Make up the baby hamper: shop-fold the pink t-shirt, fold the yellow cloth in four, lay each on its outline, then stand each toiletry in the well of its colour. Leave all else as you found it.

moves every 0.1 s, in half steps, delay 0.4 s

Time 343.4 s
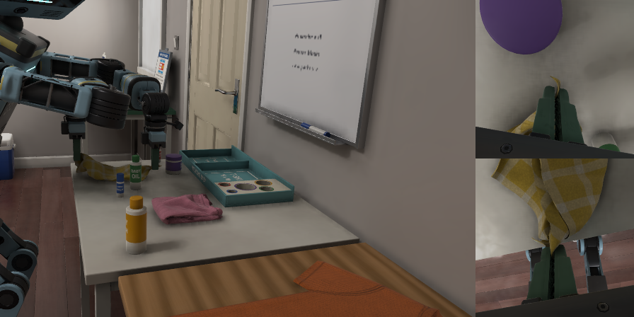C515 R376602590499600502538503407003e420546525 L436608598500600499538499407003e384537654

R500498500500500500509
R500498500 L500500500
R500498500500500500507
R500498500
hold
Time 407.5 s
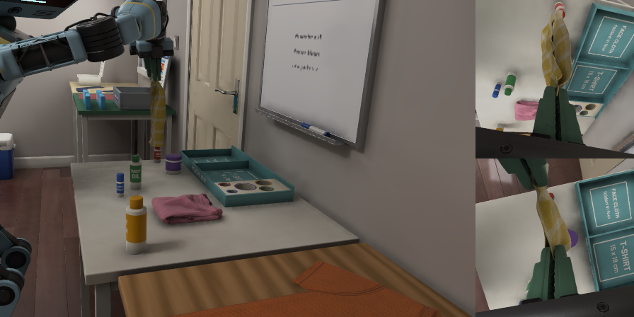C515 R434535617504597525592486538003e414504532 L425536636523594476592487538002e354512692

hold
hold
hold
hold
hold
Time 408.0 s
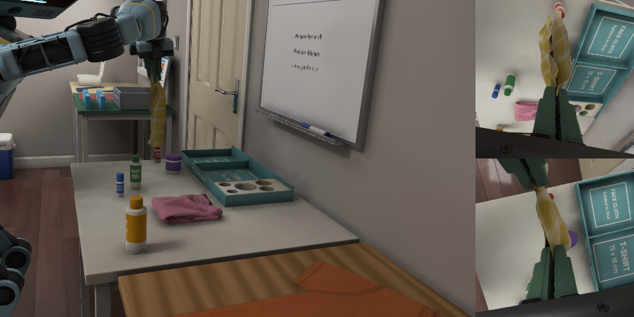C515 R434536617504597526591486538003e414504531 L425536636524594477592486538002e354512692

hold
hold
hold
hold
hold
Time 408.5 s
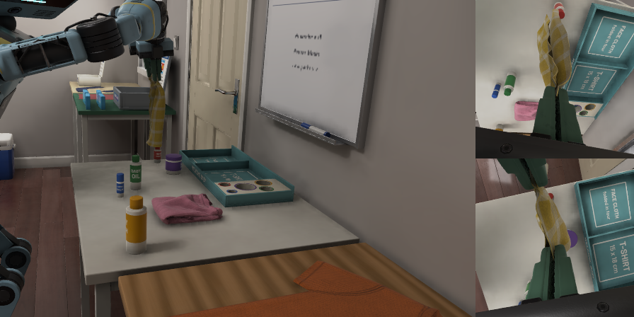C515 R434536617504597526591486538003e414504531 L425536636524594477592486538002e354512692

B501500500
B504500500
B506500500
B508500500
B509500500
